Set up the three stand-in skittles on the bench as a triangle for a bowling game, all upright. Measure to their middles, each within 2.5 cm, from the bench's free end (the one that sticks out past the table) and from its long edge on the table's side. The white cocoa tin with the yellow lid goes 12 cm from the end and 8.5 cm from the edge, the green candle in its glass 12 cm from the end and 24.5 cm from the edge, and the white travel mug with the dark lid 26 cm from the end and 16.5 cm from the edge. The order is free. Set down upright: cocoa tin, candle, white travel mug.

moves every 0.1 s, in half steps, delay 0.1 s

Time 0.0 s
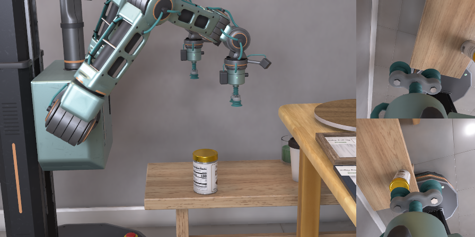C516 R538605659500600499502499400040e481526611 L510604750499600500502500400040e462517699

hold
R496504504 L504502498498498498500
R489514511 L510508495494496498500
R477530522 L521516489486494495500
R466546536 L535526484477490492500
R455560547 L545534479473486490500
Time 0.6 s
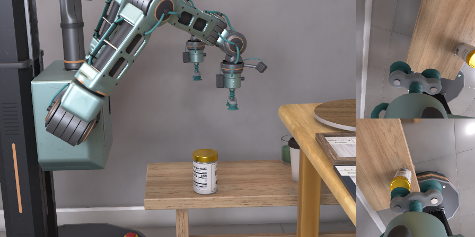C516 R535610662500600499502499400040e482527611 L514606748502600492506492400040e463517703

R449566552 L551538477469486488500
R448570554 L552538472467484486500
R448572556 L552538474467484486500
R451572549 L554540474467484486500
R463570539 L554540474467484486500
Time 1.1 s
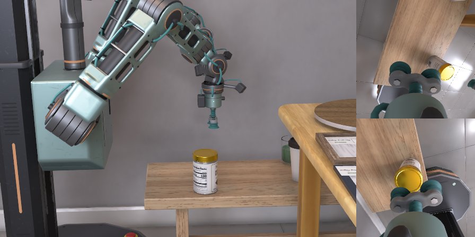C516 R521628676500600499502499400040e487533619 L527616741515593466517464408040e469519724

R476562524 L552538472467484484500
R489542511 L552538472467484484500
R496522502 L552538474467484486500
L552540474467484486500
L552540474467484486500
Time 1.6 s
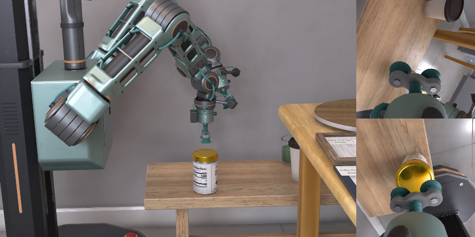C516 R516640680500600499502499400040e491539625 L542627734532576444523436427040e478528743

L552540474467482486500e542564553
L552540474467482486500
L552542472467484486500
L552540472467484486500
L552538474469484486500
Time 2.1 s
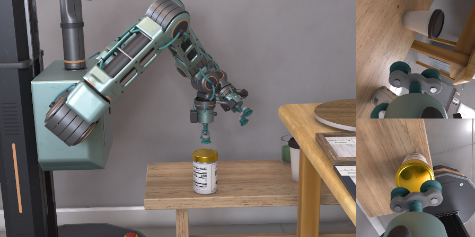C516 R516640680500600499502499400040e491539625 L556638727549552430524415453040e489546758

L552540472469484486500
L552542472467482486500
L550544473467482486500
L548544473467482484500
L544546473467484484500
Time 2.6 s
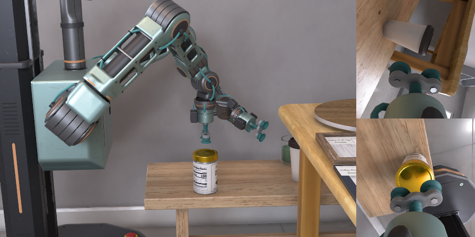C516 R516640680500600499502499400040e491539625 L570648720565524428518403484040e498571766

L542550473467484486500
L538552473467484488500
L532548474471484488500
L525540478477488490500
L515528485483492493500
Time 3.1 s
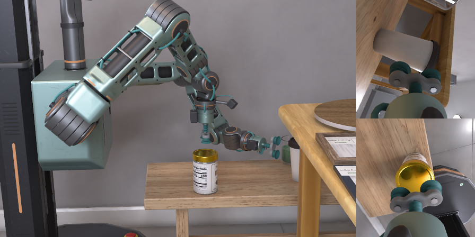C516 R516640680500600499502499400040e491539625 L580661713576496435507401513040e504602764

L507516491490494497500
hold
hold
hold
hold
L502500498500500498460
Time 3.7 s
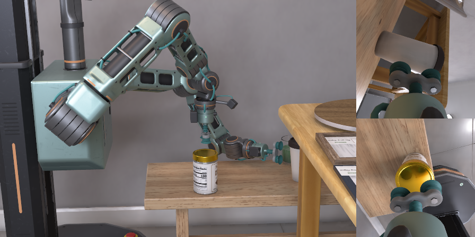C516 R516640680500600499502499400040e491539625 L582664712578491438504402520040e504611761

L507502489
L515504481
L524506472
L532506468
L528504474
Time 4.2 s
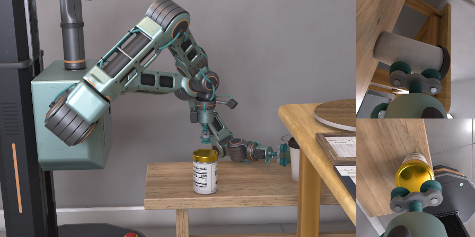C516 R516640680500600499502499400040e491539625 L586665707577490437503402520000e505613758

L519500483
L513498489
L511498491
L508500493
hold
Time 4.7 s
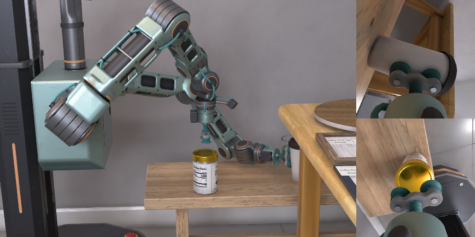C516 R516640680500600499502499400040e491539625 L591665703577490438503402520000e507616754

hold
L500500498
L500494498
L500486498
L500474500
L500466500
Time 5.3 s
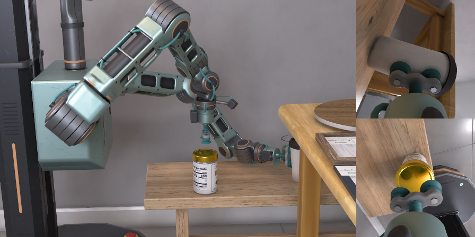C516 R516640680500600499502499400040e491539625 L591664703577491437504402519000e507614754

L500466500
L500476500
L500486502
hold
hold
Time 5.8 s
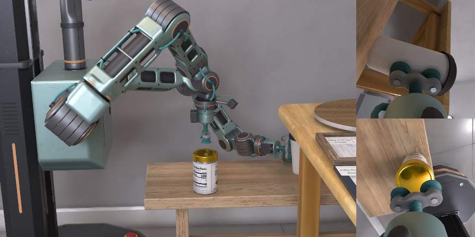C516 R516640680500600499502499400040e491539625 L591658703577491437504402519000e508608756

hold
L488498501
L472498504
L446496508
L425498511e479482544
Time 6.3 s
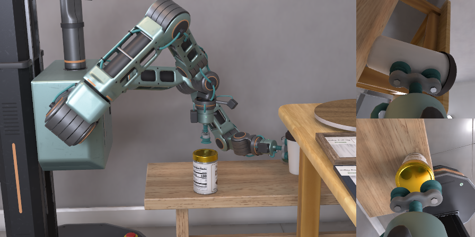C516 R516640681500600499502499400040e491539625 L587657704578491438504402519000e507607757

L409498516e466492562
L401498517e453504575
L395498515e440516584
L393500515e432522585
L393496517e435518573
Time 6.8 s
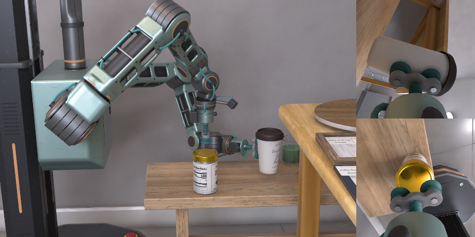C516 R516640680500600499502499400040e491539625 L561657708578491438504402519000e497605774

L393498517e434518565
L393498515e434518559
L397500515e428524555
L409508514e437528542
L425516513e450528529
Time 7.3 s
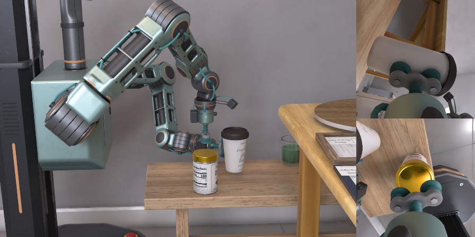C516 R516640680500600499502499400040e491539625 L533657712578491438504402519000e479610791

L454528507e467534514
L480536501e486536501
L494532500e496528496
L498520500e496518498
Le496510500
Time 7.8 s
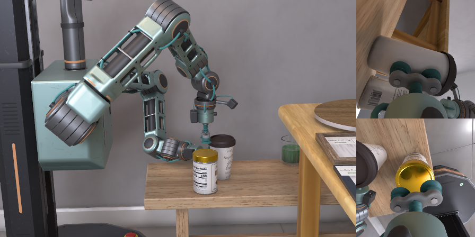C516 R516640680500600499502499400040e491539625 L525664714577489438503402520000e471618794

L500508498
hold
hold
R500510500500500500460 L500508498504500502530
R498522500
R498534500 L498506500
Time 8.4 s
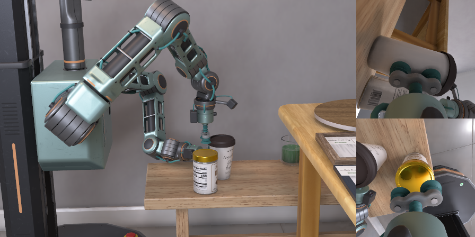C516 R516641681500600499502499400040e491540625 L525664714577490437503402520000e470619794

R498540500
R498532500 L494500504
R498524500 L487498511500500500500
R500518500 L478496524
R500514500 L478494538
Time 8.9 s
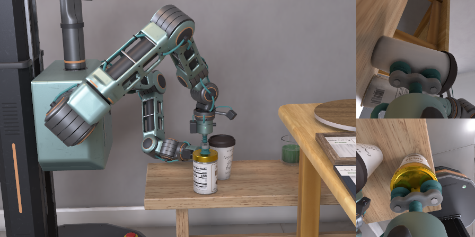C516 R516649681500600499503499400000e494544627 L523665715577491437504402519040e469619795

R500508500 L515498551500498502500
L560504556502496502500
R500496500 L586506554502496504500
R500488500 L594506554502496504500
R500474502 L596506552502496504500
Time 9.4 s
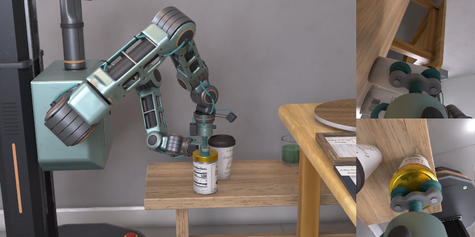C516 R516651680500600499503499400000e494545628 L532665728579492439505402518040e466614798

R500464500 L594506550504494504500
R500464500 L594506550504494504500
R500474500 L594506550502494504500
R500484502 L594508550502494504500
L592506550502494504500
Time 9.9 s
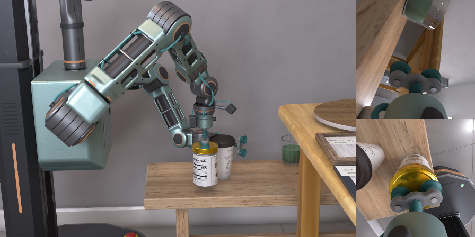C516 R516644680500600498502498400000e492541626 L557667742581496441507402516040e473613794

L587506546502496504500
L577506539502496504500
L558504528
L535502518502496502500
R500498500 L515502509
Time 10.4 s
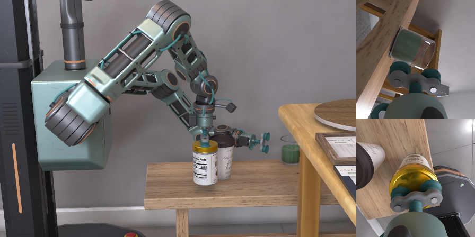C516 R516643681500600498502498400000e491541626 L578668753582499443509402515040e482618786

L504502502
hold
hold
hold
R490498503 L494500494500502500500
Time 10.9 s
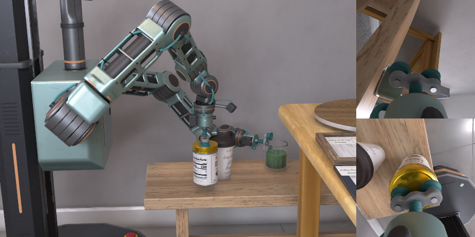C516 R516643681500600498502498400000e491541626 L580669754583500444510402514040e483619785

R478496507 L485500489500506500500
R459496515 L471498480500510500500
R443496520 L458498471500514500500
R431500523e496498506 L454500467500518500500e483492515
R431504523e510512503 L456500469500518500500
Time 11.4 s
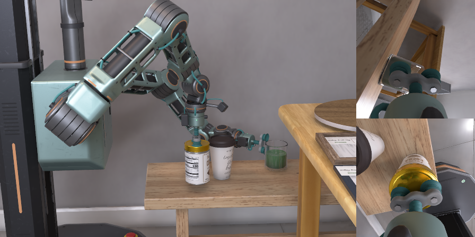C516 R508643683500600498503498400000e489540628 L574669750579500439511402514040e481617787

R449518517e517522507 L466500476500514500500
R473532510 L479500485500510500500
R490532505 L489500493
R498522500e518522501
R500516500e522524495
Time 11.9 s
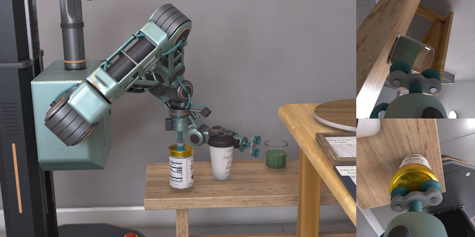C516 R496649687500600498503498400000e492544631 L567669745572500431512402513040e479615790

R500514500e518520495
hold
hold
hold
hold
